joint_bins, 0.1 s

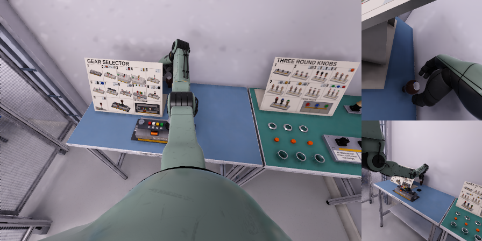R joints -7 62 39 23 -70 -57, 884 174 951, 17 -11 -98, 53 85 0, 64, tips 19 15 149, 30 97 150, 8 98 150, -13 48 80. Torso joints 590. Base. Camera 102 8 1560, 58 6 -81, 11 -99 0

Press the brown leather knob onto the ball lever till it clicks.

128 128 125 128 131 127 143 128 128 128 128 128 128 128 128 128 128 128 128 128 128 128 128
